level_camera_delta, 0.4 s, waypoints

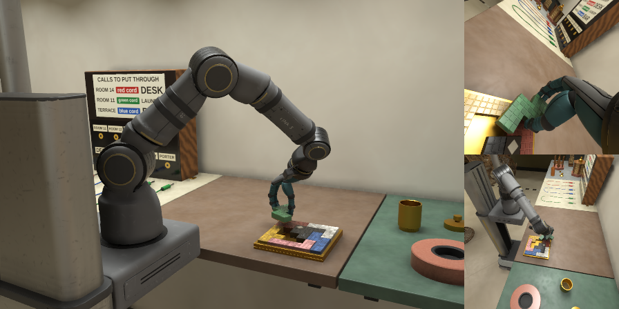R 122 382 1078, -1 100 0, -55 0 84, 46, tips 13 6 104, 20 65 105, 6 65 105. Base. Camera 1302, -1 21 98, 100 3 0

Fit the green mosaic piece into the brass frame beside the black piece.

R502501441499459501485t501521497i499489498m500490498 B500500500
